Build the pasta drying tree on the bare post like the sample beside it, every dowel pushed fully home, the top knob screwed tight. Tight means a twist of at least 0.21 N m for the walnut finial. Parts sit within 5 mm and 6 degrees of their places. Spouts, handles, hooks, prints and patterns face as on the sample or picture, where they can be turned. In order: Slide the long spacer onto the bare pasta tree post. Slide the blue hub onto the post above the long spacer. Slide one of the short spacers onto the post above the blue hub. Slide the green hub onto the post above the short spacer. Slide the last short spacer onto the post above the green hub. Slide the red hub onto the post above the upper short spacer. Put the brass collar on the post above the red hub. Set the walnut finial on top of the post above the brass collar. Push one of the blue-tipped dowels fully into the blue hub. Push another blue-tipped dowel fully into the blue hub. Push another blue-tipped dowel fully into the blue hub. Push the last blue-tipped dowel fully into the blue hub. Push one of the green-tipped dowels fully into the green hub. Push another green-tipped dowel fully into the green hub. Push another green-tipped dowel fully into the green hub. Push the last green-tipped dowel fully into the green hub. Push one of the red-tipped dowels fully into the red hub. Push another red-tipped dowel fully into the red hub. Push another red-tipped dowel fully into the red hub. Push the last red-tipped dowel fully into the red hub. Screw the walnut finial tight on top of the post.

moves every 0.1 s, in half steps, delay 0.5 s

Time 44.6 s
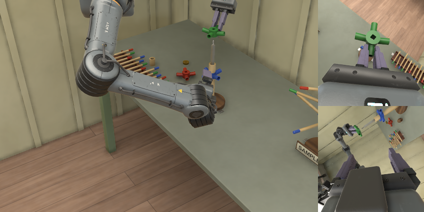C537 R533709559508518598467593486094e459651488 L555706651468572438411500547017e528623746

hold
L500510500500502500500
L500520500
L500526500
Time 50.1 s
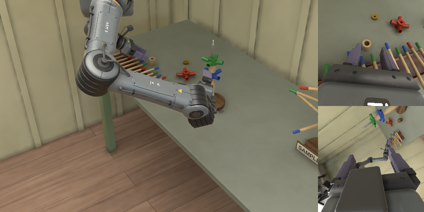C537 R533709559508518598467593486094e459651488 L477777728578560515519500402052e427672754

hold
L506506500
L513510502
L521516505
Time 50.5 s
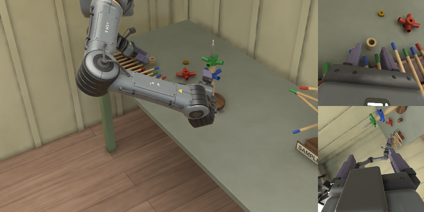C537 R533709559508518598467593486094e459651488 L478780729577562517521500402052e427674754

L525520506
L527520505
L527520505
L523518506
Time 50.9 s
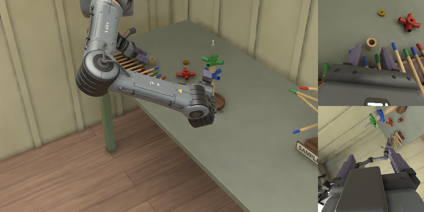C537 R533709558508518598467593486094e459651488 L480782729577562517521500402052e428674753

L518516505
L510510502
hold
hold
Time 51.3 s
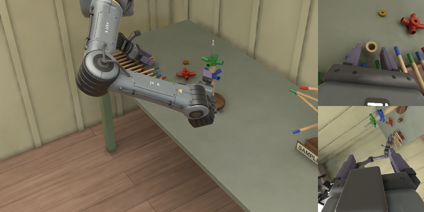C537 R533709558508518598467593486094e459651488 L486786730577562517521500402052e430677752

hold
L500500500500500500460
L500500500500500500460
L500500500500500500460
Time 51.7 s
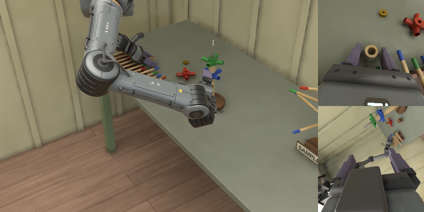C537 R533709558508518598467593486094e459651488 L488788731577562517521500402052e431679751

hold
L500500500500500500462
L500502500
hold
L500488500
L501470499
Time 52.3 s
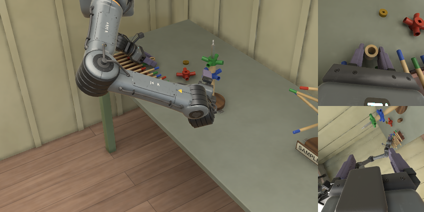C537 R533709559508518598467593486094e459651488 L488788731577561517521500402029e431679751

L509450492500506500500
L517436478500516497500
L536432454501530496500
L553434429500544494500
L565432415499554493500
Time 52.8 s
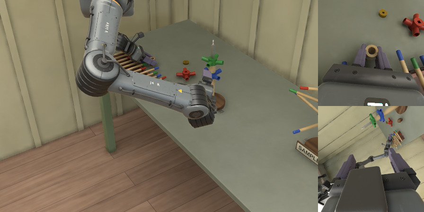C537 R533709558508518598467593486094e459651488 L488786731577562517521500402029e431676753

L566430410499558493500
L565430409499558496500
L564430408499560496500
L564428408497560494500
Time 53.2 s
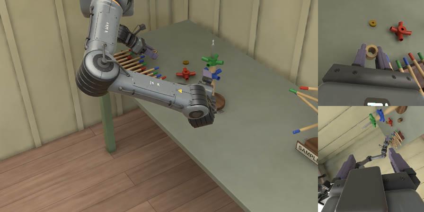C537 R533709559508518598467593486094e459651488 L494772723579561504505501400029e437667762

L562428409496560496500
L559430409496560496500
L559428409496558496500
L559428412496558499500
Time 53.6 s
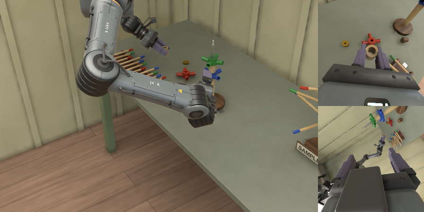C537 R533709559508518598467593486094e459651488 L508756703576557470463501407029e449656771

L556428415497560500500
L556426417499558499500
L555426419500558500500
L555426422503558500500
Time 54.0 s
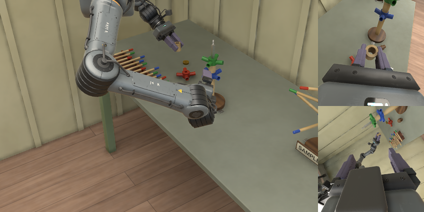C537 R533709559508518598467593486094e459651488 L522741683558553438426502433029e460649774

L556422423504556499500
L553426429506554500500
L548434437508550500500
L535452452511538500500
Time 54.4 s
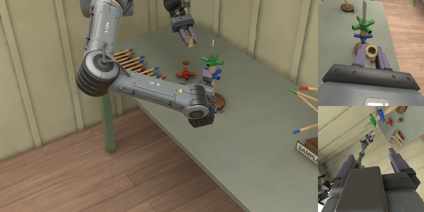C537 R533709559508518598467593486094e459651488 L534725664526552418404502471029e472658771

L520474472513526502500
L512498483510516502500
L512516486507508502500
L507518490
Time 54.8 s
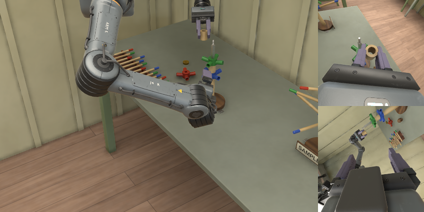C537 R533709559508518598467593486094e459651488 L545709648491554417401503512029e501667756

hold
hold
hold
L501510501501500499500
